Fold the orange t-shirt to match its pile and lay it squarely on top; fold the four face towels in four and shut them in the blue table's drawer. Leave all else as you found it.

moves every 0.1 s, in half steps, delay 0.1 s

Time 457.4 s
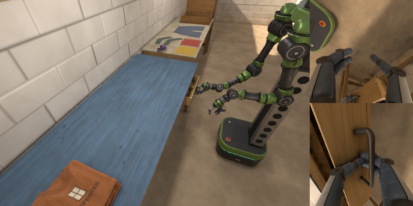C542 R608756587429564529560577476000t500503639i512505645m488506645e732691579 L627747495484598507404486477042t500530645i512471647m488471647e736688473

R474494508
R479494507
R483494505
hold
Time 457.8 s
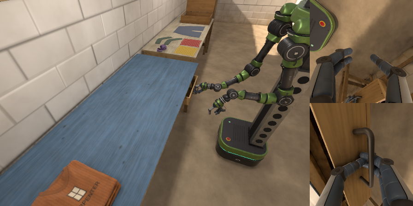C542 R605756589429564530560577476000t500503639i512505645m488505645e728690579 L627747495484598507404486477042t500530645i512471647m488471647e736688473

hold
Rt500505498i500488495m500488495
Rt500499501i500494498m500493498
Rt500493504i500499500m500498500
Rt500491504i500500501m500500501
R494496501m500499500
R487496504t500500499i500492497m500492497
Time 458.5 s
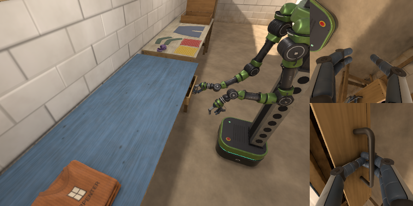C542 R604755589429564530559577476000t500501641i512508647m488508647e728690579 L627747495484598507404486477042t500530645i512471647m488471647e736688473

R479496507t500508495i500485493m500485493
R474496510t500513492i500481490m500481490
R472496510t500512493i500483491
R472496510t500510494i500484492
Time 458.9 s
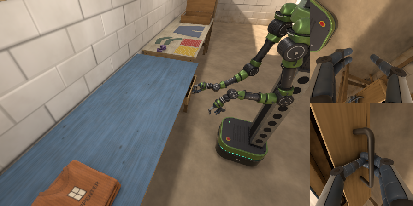C542 R601756590429564529560577476000t500504639i512505645m488506645e724689579 L627747495484598507404486477042t500530645i512471647m488471647e736688473

R472494510m500484492
R470494509
R472496510
R474496508
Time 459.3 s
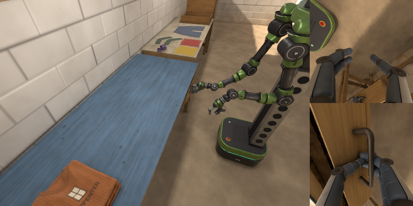C542 R597756592429564530560577476000t500504639i512505645m488505645e719688579 L627747495484598507404486477042t500530645i512471647m488471647e736688473

R481496507t500505498i500489495m500488495
R483494505t500499501i500494498m500494498
R485496504t500493504i500499500m500499500
R485496504t500491504i500501500m500501500
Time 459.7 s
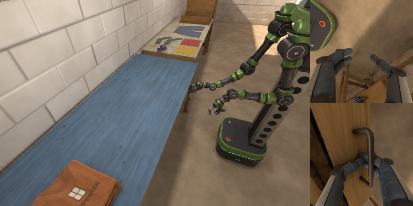C542 R595756593429564530560577476000t500502640i512506646m488506646e716687579 L627747495484598507404486477042t500530645i512471647m488471647e736688473

R485496504
Rt500496502i500496499m500496499
Rt500504498i500489495m500489495
R494496501500500502500t500511493i500482491m500482491
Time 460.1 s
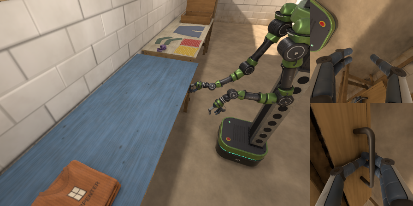C542 R593756593430565529560576476000t500502640i512508646m488508646e715686579 L627747494484598507404486477042t500530645i512471647m488471647e736688473

R494496501t500511493i500482491m500482491
Rt500508496i500484493m500484493
Rt500504499i500488495m500488495
Rt500500501i500491497m500491497
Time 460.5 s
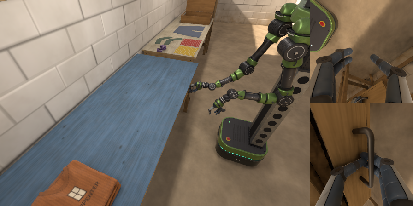C542 R593756593429564529560577476000t500504639i512506646m488506646e715686579 L627747494484598507404486477042t500530645i512471647m488471647e736688473

R494500501t500498501i500493497m500493497
R496504499t500500501i500492497m500492497
R498506500t500501499i500491496m500491496
Rt500495503i500497499m500496499
Rt500491504i500501501m500500501
